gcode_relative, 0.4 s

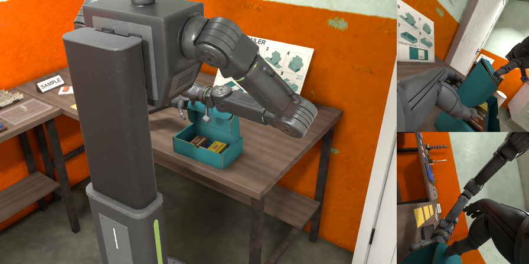R 328 108 210, 45 69 -57, -40 72 56, 81, tips 14 -5 103, 18 90 104, 4 89 105, -11 90 102, -24 88 86. L 380 104 113, -56 -76 -33, -77 63 -12, 56, tips 13 -5 105, 18 -75 105, 4 -73 105, -11 -74 102, -23 -76 92. Base. Camera -758 -733 879, 70 50 -51, 56 -82 -3

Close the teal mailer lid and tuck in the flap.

T1 G91 G1 X-27.3 Y0.9 Z-23.3 A-0.1 B-3.3 C-0.2 S80.6
T1 M100 (thumb) 1.0 -0.8 -0.1
T2 G91 G1 X-8.7 Y1.6 Z-10.2 A0.4 B-13.7 C-5.5 S55.2
